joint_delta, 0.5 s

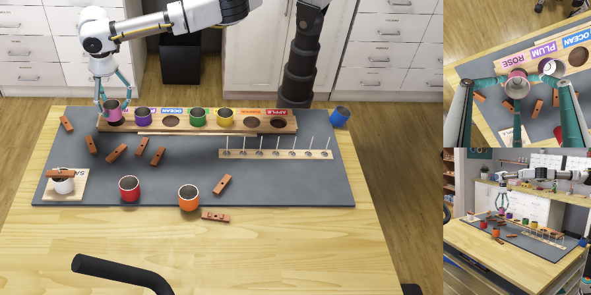R joints 51 92 145 46 -102 -79 -122, -292 -812 947, 0 0 -100, 97 -24 0, 51, tips 0 -32 199, 28 16 200, -28 16 199. Torso joints 418. Base. Camera 533 -1451 1818, -37 58 -72, 82 57 3

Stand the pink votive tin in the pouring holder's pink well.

R515491503515493521494486t500503499i495497499m505497499 B500500500
